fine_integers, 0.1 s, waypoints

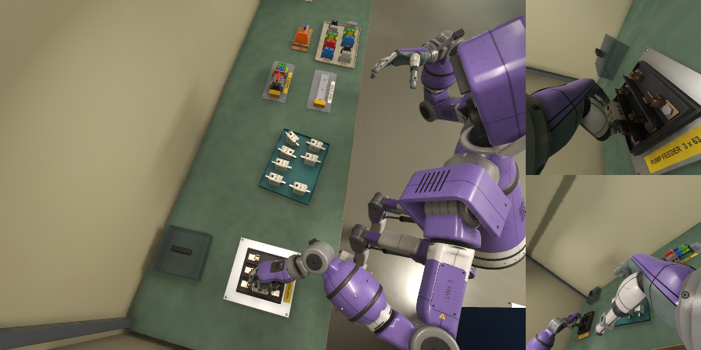R 373 -118 322, -13 97 -21, 99 14 -1, 96, tips 15 -12 123, 21 106 124, 4 106 125, -13 107 122. L 337 586 63, -18 49 -85, -91 -40 -4, 19, tips 10 -33 121, 13 -88 122, 6 -45 63, -10 -43 56. Base. Camera 335 645 941, 24 -36 -90, -80 -60 3
37311,-11792,32243,-12562,-14332,-10034,9600,1493,-1203,12306,2112,10564,12424,394,10632,12533,-1255,10667,12163,33663,58584,6315,-23075,14873,6114,1885,1017,-3277,12114,1266,-8844,12159,625,-4481,6267,-1039,-4315,5564,0,0,0

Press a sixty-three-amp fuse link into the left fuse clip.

37408,-11686,32231,-12574,-14332,-10023,9600,1492,-1200,12307,2113,10562,12425,393,10631,12533,-1256,10666,12164,33579,58706,6819,-23093,15042,6229,449,2169,-7543,9516,2571,-2002,9362,627,-4485,6262,-1037,-4318,5557,79,67,-1
